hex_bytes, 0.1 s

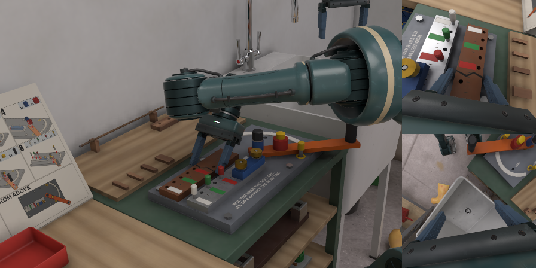R 375 317 1302, 0 100 0, -97 0 -26, 110. L -12 562 1020, -38 78 -49, -79 0 61, 69. Base. Camera 581, -2 42 91, 100 5 0

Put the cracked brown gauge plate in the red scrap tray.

8008008008008008000008038028047F980280B5F1800800800
